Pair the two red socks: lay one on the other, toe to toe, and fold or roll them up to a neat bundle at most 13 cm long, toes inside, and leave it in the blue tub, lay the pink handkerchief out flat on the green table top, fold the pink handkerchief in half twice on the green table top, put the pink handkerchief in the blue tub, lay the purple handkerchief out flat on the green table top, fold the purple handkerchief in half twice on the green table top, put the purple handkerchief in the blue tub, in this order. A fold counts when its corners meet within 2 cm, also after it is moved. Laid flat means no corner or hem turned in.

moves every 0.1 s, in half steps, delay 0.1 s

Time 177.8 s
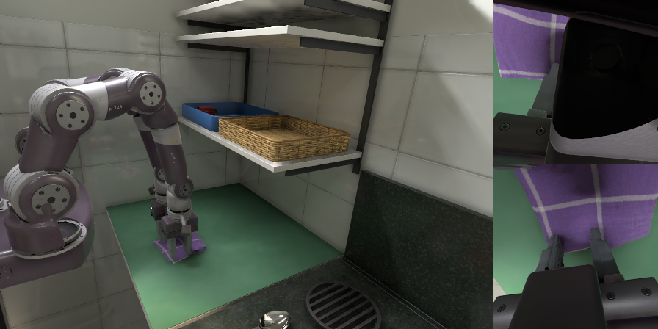C519 R457641438498600504583500556036e443518418 L446639458503600496417500444037e415520460

R506502499 L508502500
R510500500 L514498501
R514500501 L518498504
R515500499 L516500503
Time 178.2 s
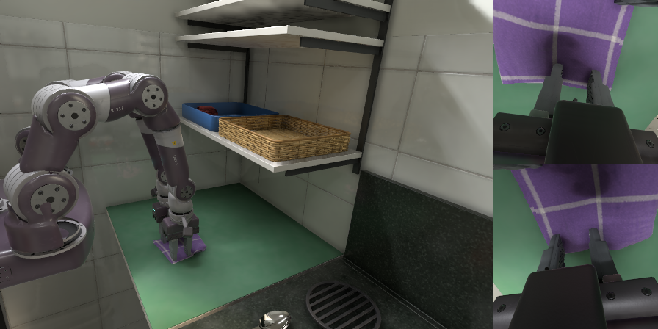C519 R459641438497600503583501556034e444519418 L448640459502600496417500444034e416521460

R513496499 L514496503
R508480500 L510478502
R509464504502500498513 L507462506500500498513
R531456519503500495500 L519458525501500494500
